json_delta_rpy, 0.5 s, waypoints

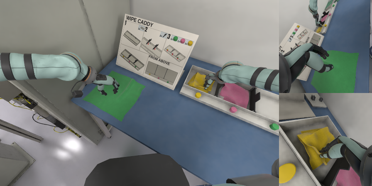R 502 -440 24, -14 10 -99, 92 -36 -17, 0, tips 13 34 106, 21 40 105, 7 42 106. L 438 84 133, 0 0 -100, -28 96 0, 28, tips 13 -19 104, 20 -60 105, 6 -60 105. Base. Camera 114 -9 577, 57 -7 -82, -11 -99 1

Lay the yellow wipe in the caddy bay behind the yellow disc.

{"right": {"position": {"x": -18.2, "y": 13.2, "z": -3.0}, "thumb": {"thumb_x": 1.0, "thumb_y": 18.9, "thumb_z": -6.7}, "index": {"index_x": -3.0, "index_y": -6.9, "index_z": -2.7}, "middle": {"middle_x": -2.2, "middle_y": -8.3, "middle_z": -4.5}}, "left": {"position": {"x": 0.2, "y": 0.1, "z": -0.1}, "rotation": {"roll": 0.0, "pitch": 0.1, "yaw": 0.1}, "thumb": {"thumb_x": 0.1, "thumb_y": -0.1, "thumb_z": 0.0}, "index": {"index_x": 0.0, "index_y": 0.3, "index_z": -0.4}, "middle": {"middle_x": 0.0, "middle_y": 0.0, "middle_z": -0.2}}}
